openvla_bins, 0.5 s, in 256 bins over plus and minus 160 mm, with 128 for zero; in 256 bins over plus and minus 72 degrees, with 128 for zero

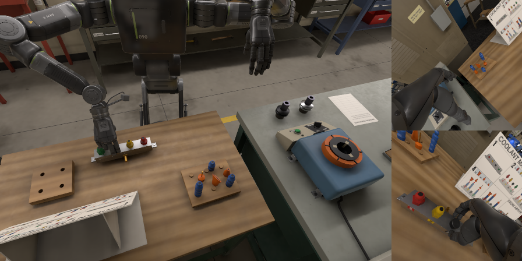R -329 63 875, -6 62 79, 34 75 -56, 34, tips 15 22 125, 24 71 125, 7 72 125, -10 41 66, -21 39 59. L 186 -240 739, -6 62 78, -7 -79 62, 96, tips 15 12 123, 21 -106 124, 4 -106 125, -13 -107 122, -28 -104 102. Base. Camera 1640, 6 -62 -78

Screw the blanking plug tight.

128 128 128 130 104 98 91 128 128 128 128 128 128 128 128 128 128 128 128 128 128 128 128 128 128 128 128 128 255 128 128 128 128 128 128 128 128 128 128 128 128 128 128 128 128 128 128
